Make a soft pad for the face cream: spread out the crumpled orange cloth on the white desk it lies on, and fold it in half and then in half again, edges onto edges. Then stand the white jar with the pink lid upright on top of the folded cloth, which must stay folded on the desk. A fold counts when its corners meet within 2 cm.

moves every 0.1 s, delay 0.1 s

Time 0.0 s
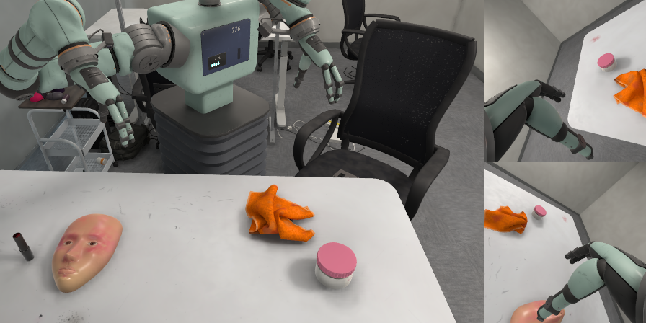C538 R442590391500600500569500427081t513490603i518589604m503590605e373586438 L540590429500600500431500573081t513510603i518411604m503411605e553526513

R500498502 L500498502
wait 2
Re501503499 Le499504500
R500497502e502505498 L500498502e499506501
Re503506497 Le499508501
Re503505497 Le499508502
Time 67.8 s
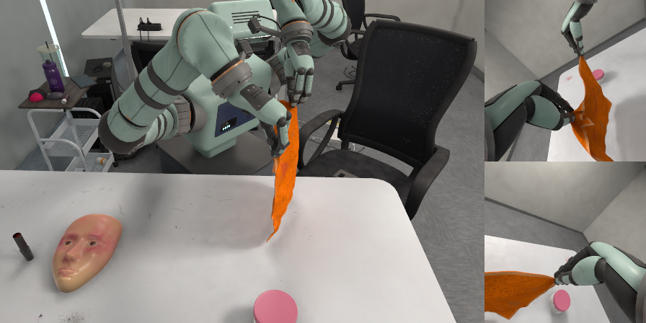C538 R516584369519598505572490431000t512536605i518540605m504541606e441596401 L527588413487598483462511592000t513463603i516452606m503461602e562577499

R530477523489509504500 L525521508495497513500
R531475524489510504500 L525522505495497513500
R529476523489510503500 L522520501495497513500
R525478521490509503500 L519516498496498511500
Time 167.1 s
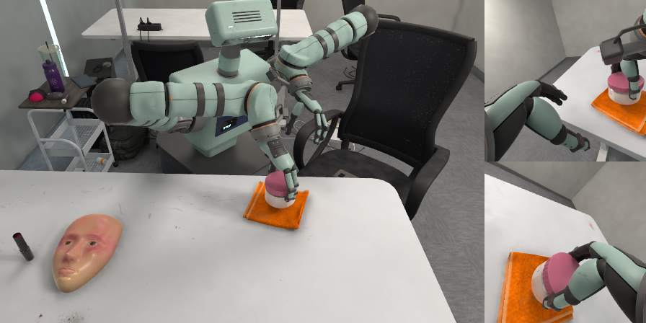C538 R522636404500600500548500412064t512502605i518578606m503578605e438585408 L538626441475586456422509562070t513502604i518419605m504419605e587579522

hold
R500503502
R500508502t502525499
R500509502
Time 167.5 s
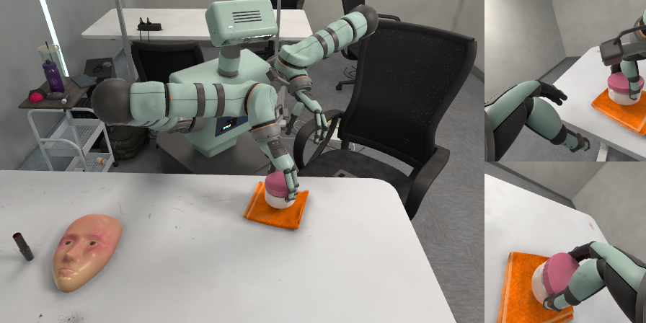C538 R522637404500600500548500413064t511502605i519578606m504578605e438585408 L538626441475586456422509562070t513502604i518419605m504419605e587579522

R500509502
R500506502
R499503502
R499501502
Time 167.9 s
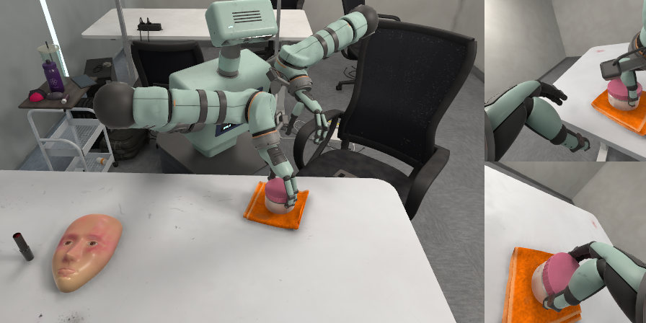C538 R523642404500600500548500413064t511502605i519578606m504578605e439586407 L538626441475586456422509562070t513502604i518419605m504419605e587579522

Rt502519500i499488501m500491500
Rt501506501i500496501m500497500
Rt500499500i500501500m500501500
Rt499499500i500501500m500501500
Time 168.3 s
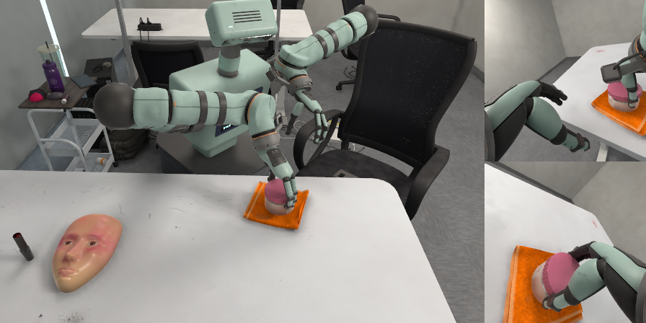C538 R522642404500600500548500413065t512501605i519579606m504578605e439586407 L538626441475586456422509562070t513502604i518419605m504419605e587579522

Rt499499500i500501500m500502500
Rt500499500i500502500m500502500
Rt500495500i500505500m500507500
Rt501491499i499508499m500509500
Rt501490498i499508498
Rt502492498
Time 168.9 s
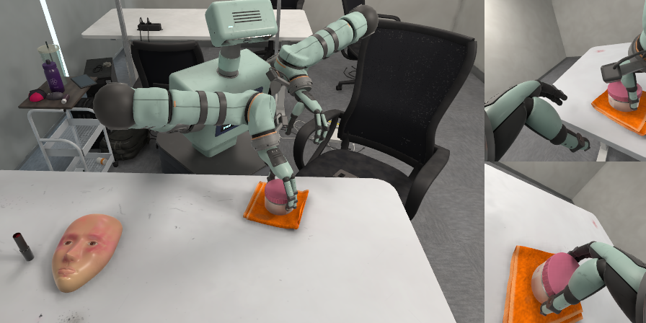C538 R522642404500600500548500413080t511494604i519587605m503586606e439586407 L538626441475586456422509562070t513502604i518419605m504419605e587579522

Rt501498499i499501499
Rt500501500i500499500
Rt500502501
hold
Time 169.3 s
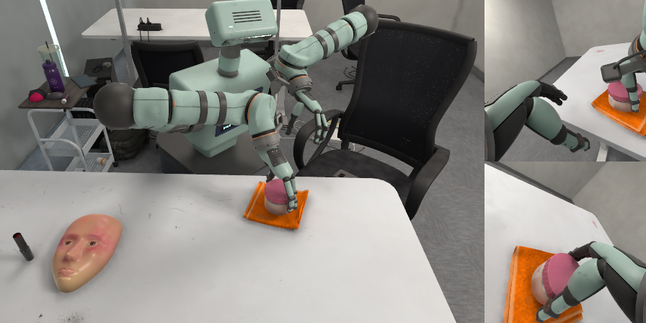C538 R522642404500600500548500413081t513488603i518589604m503589605e439586407 L538626441475586456422509562070t513502604i518419605m504419605e587579522

hold
Ri500504499
R500496501
R500492501
R500486502i500501500
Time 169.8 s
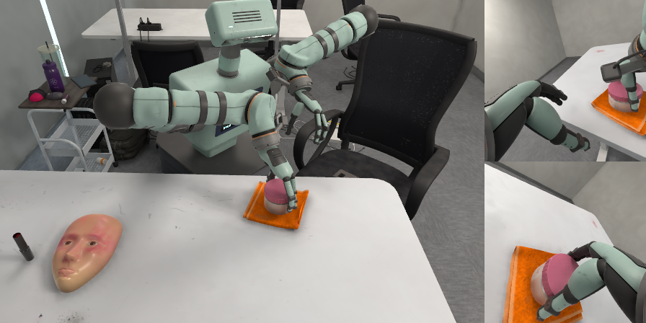C538 R522642404500600500548500413081t513489603i518588605m503589605e439586407 L538626441475586456422509562070t513502604i518419605m504419605e587579522

R499479502
R497475500500499500500
R494474498500499499500
R487475495500497498500
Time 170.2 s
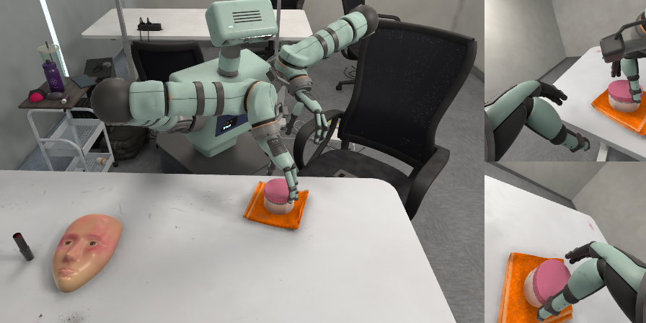C538 R522634404500600500549500413081t513489603i518589604m503589605e437584408 L538626441475586456422509562070t513502604i518419605m504419605e587579522

R478479491500495496500
R469484487499494495500
R463487484499493494500i500501500
R461489482500492493500
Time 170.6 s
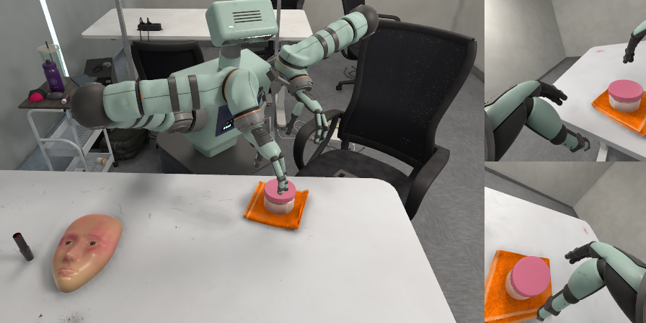C538 R515626400505600500554498416081t513489603i518589604m503589605e423589410 L539626441475586456422509562070t513502604i518419605m504419605e587579522

R461489482500492493500
R463490484499493494500
R466490485499493495500
R472491488500494496500
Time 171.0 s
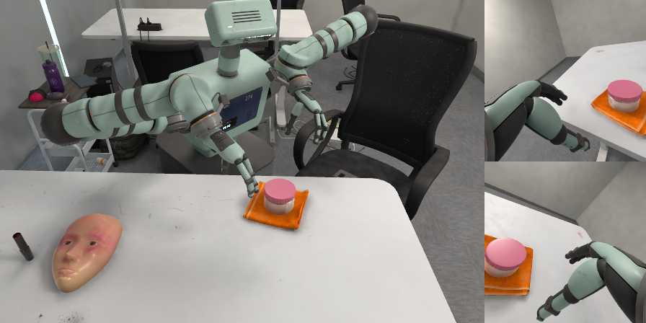C538 R497621391517599501563490423081t513489603i518589604m503589605e403603415 L538626440475586456422509562070t513502604i518419605m504419605e587579522

R480494492500496497500
R489496496500498498500
hold
hold
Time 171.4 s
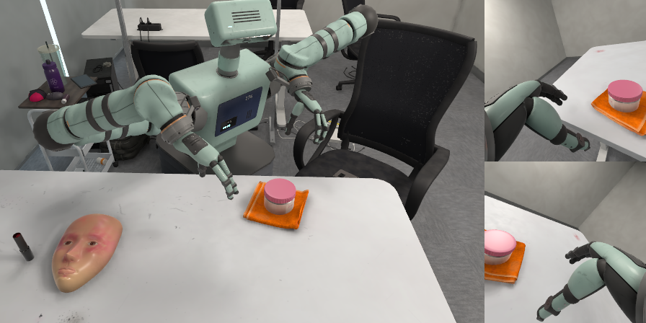C538 R487619387522597502568486428081t513489603i518589604m503589605e396609420 L538626441475586456422509562070t513502604i518419605m504419605e587579522

hold
hold
hold
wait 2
R500498501
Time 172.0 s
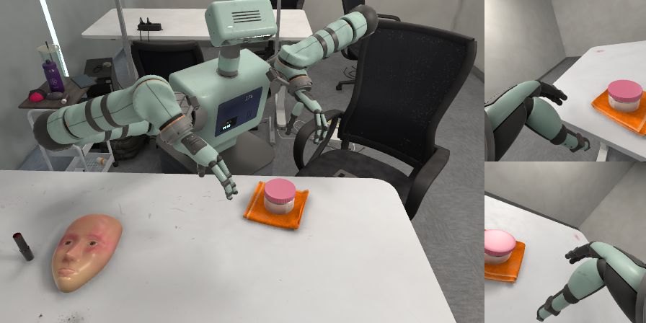C538 R487619387522598502568486428081t513489603i518589604m503589605e396609420 L538626441475586456422509562070t513502604i518419605m504419605e587579522

hold
hold
hold
hold
hold
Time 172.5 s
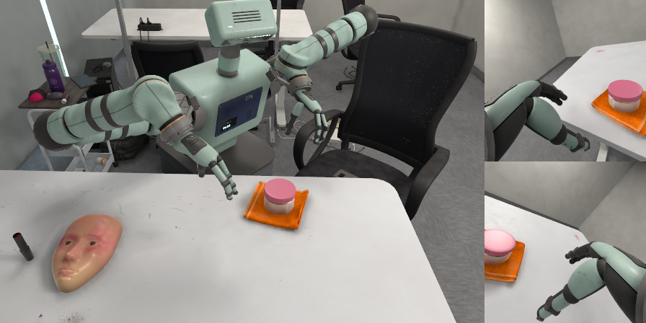C538 R487619386522598502568486428081t513489603i518589604m503589605e396609420 L538626441475586456422509562070t513502604i518419605m504419605e587579522

hold
hold
hold
hold
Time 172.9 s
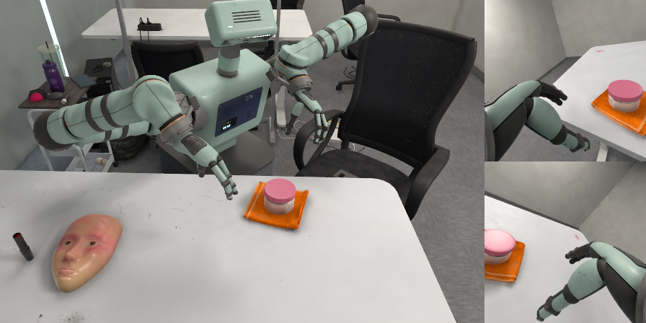C538 R487619386522598502568486428081t513489603i518589604m503589605e396609420 L538626441475586456422509562070t513502604i518419605m504419605e587579522

done
